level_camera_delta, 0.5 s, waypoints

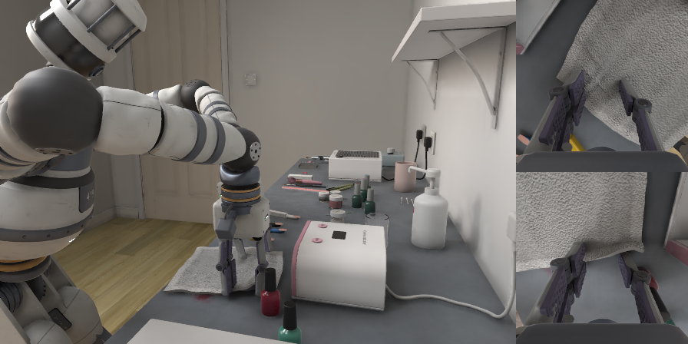R -29 317 597, 1 100 4, 96 0 -29, 42. L -15 317 749, 20 97 -14, -87 11 -47, 44. Camera 1096, 0 21 98, 100 2 0

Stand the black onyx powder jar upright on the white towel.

R513485495500500500505 L515490509501500499512
